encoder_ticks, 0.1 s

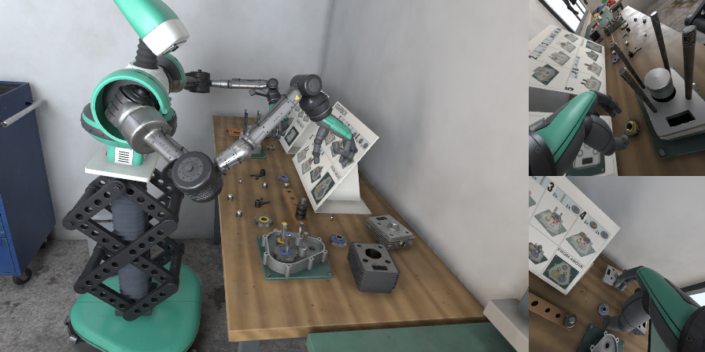R joints 66 48 -26 98 55 -95 20, 577 -298 223, -1 1 -100, 100 7 -1, 58, tips 15 10 125, 24 83 125, 6 84 126, -10 40 66, -22 39 59. L joints 67 65 -56 81 111 -79 -67, 516 330 65, -1 -1 -100, -23 97 0, 45, tips 15 -17 124, 23 -77 126, 6 -77 125, -10 -40 66, -21 -39 60. Torso joints 235. Base. Camera 280 -1146 574, 13 89 -43, 99 -10 10
2803,2595,1750,3159,2669,962,2280,58,15,10,125,24,83,125,6,84,126,-10,40,66,-22,39,59,2813,2789,1414,2973,3311,1149,1287,45,15,-17,124,23,-77,126,6,-77,125,-10,-40,66,-21,-39,60,235,0,0,2048

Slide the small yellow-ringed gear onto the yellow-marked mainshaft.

2803,2596,1751,3161,2670,961,2282,58,15,10,125,24,83,125,6,84,126,-10,40,66,-21,39,59,2822,2775,1397,2958,3316,1137,1251,45,15,-17,124,23,-76,125,6,-77,125,-10,-40,66,-22,-39,60,234,0,0,2048
